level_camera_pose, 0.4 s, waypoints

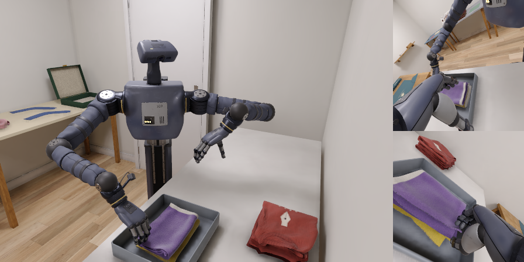R -190 674 706, 5 100 -3, 88 -6 -46, 28, tips 15 26 124, 21 68 125, 4 68 125, -12 68 121, -28 71 109. L 66 480 943, 0 100 0, 98 0 22, 96, tips 15 10 124, 21 -104 125, 4 -104 125, -13 -105 122, -28 -102 103. Base. Camera 742, 1 36 93, 100 -2 0
R452668427505600497588494454028t500500500i500500500m500500500r500500500l500500500 L516620486500600500598500522096t500500500i500500500m500500500r500500500l500500500 B500500500

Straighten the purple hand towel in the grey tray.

R450669428497600501589503454028t500499500r500500501 Lt500499500r501500499
